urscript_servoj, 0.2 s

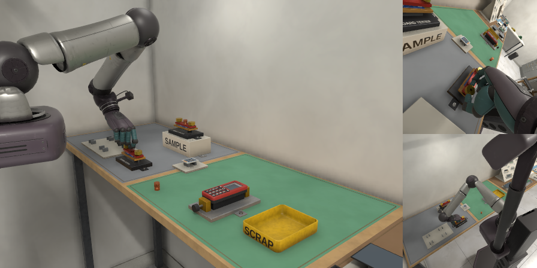R joints -17 74 58 96 101 -94 -6, 363 292 43, 0 1 -100, 36 -93 -1, 11, tips 18 28 106, 18 64 108, 7 45 62, -10 42 56, -22 42 51. Torso joints 777. Base. Camera 113 -811 379, 42 87 -25, 90 -44 -1
servoj([-0.3029, 1.2957, 1.0207, 1.6725, 1.7606, -1.6484, -0.0995])
rq_move(225)
set_thumb([0.018, 0.028, 0.106])
set_index([0.018, 0.064, 0.108])
set_middle([0.007, 0.045, 0.062])
set_ring([-0.010, 0.042, 0.056])
set_little([-0.022, 0.042, 0.051])
set_torso([0.777])
set_base([0.000, 0.000, 0.0000])

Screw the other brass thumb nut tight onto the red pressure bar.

servoj([-0.2824, 1.3623, 1.0462, 1.4670, 2.0336, -1.7030, 0.2508])
rq_move(255)
set_thumb([0.018, 0.033, 0.103])
set_index([0.019, 0.056, 0.104])
set_middle([0.007, 0.044, 0.063])
set_ring([-0.011, 0.043, 0.056])
set_base([0.000, 0.000, -0.0002])
